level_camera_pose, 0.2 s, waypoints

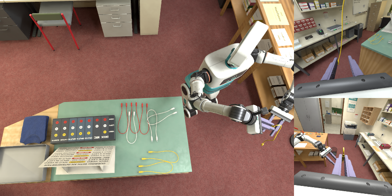R 637 930 224, 86 50 -10, -11 0 -99, 10. L 820 1240 261, -46 50 -73, -85 0 53, 44. Base. Camera 1507, 2 93 37, 100 -2 0
R659733306586550490489500401010 L705810315454550427415500553044 B500500500

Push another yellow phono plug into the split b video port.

R659733306585551489487500401000 B499500500
